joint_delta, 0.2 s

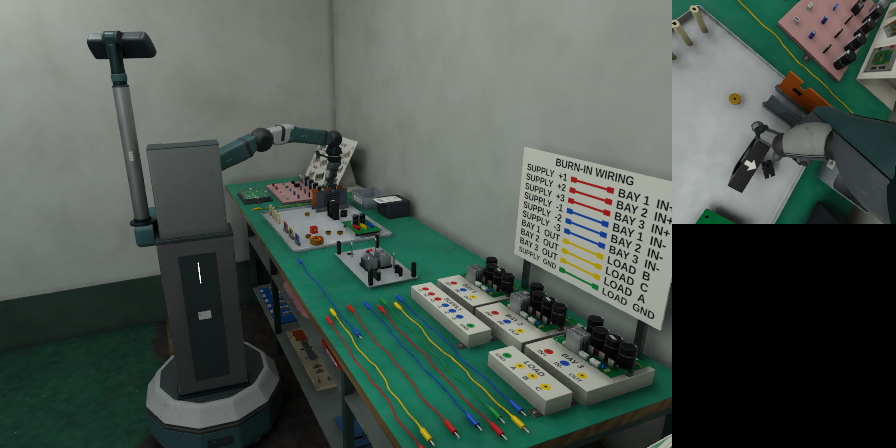R joints 73 63 40 78 -72, 223 -627 915, -60 1 -80, 80 -1 -60, 0, tips 68 51 108, 20 43 118, 6 35 74. Torso joints 581. Base. Camera -1896 -24 1527, 91 -26 -33, -29 -96 -3

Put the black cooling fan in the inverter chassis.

R525498518484475500t500501500i500500500m500500500 B500500500
